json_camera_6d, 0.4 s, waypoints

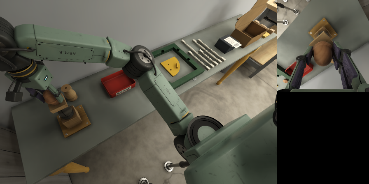R -311 18 479, -8 52 85, -99 -15 1, 47. Base. Camera 690, 8 -53 -85
{"arm": {"position": [-0.311, 0.018, 0.479], "rotation": [-0.136, 0.838, -0.528, -0.988, -0.155, 0.008], "gripper": 0.047}, "base": [0.000, 0.000, 0.000]}

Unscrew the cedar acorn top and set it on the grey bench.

{"arm": {"position": [-0.311, 0.018, 0.479], "rotation": [0.645, 0.677, -0.355, -0.760, 0.520, -0.389], "gripper": 0.041}, "base": [0.000, 0.000, 0.000]}
